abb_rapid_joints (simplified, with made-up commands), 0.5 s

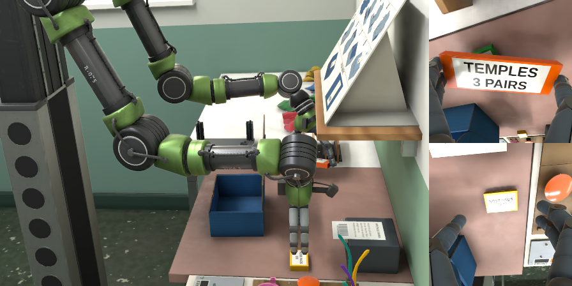R joints 9 19 76 40 -100 85, 579 -227 81, 0 0 -100, 2 -100 0, 100, tips 0 -59 145, 12 58 147, -12 58 147. L joints 10 13 78 31 -63 146, 595 230 54, -7 -19 -98, 93 -36 1, 126, tips 0 84 140, 12 -81 142, -12 -81 142. Torso joints 714. Base. Camera 599 -1331 776, -17 91 -39, 99 15 -7
T_ROB_R: MoveAbsJ [8.9,19.2,75.5,40.1,-100.0,85.2], v10, fine, tool0;
T_ROB_R: g_MoveTo 100.1;
T_ROB_R: Set_thumb [0.0,-59.1,145.5];
T_ROB_R: Set_index [11.5,57.8,146.8];
T_ROB_R: Set_middle [-11.5,58.5,146.7];
T_ROB_L: MoveAbsJ [9.5,13.5,78.5,31.5,-63.0,146.2], v10, fine, tool0;
T_ROB_L: g_MoveTo 126.1;
T_ROB_L: Set_thumb [0.0,83.8,140.0];
T_ROB_L: Set_index [11.5,-81.2,142.2];
T_ROB_L: Set_middle [-11.5,-81.2,142.4];
Set_torso [713.8];
Set_base [0.0,0.0,0.0];

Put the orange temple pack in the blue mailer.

T_ROB_R: MoveAbsJ [8.9,19.3,75.3,40.1,-99.9,85.2], v10, fine, tool0;
T_ROB_R: Set_thumb [0.0,-58.6,145.8];
T_ROB_R: Set_index [11.5,57.9,146.7];
T_ROB_R: Set_middle [-11.5,58.6,146.6];
T_ROB_L: MoveAbsJ [9.5,-7.4,106.8,30.2,-73.7,139.6], v300, fine, tool0;
T_ROB_L: Set_thumb [0.0,74.7,144.2];
T_ROB_L: Set_index [11.5,-74.0,145.2];
T_ROB_L: Set_middle [-11.5,-73.1,145.8];
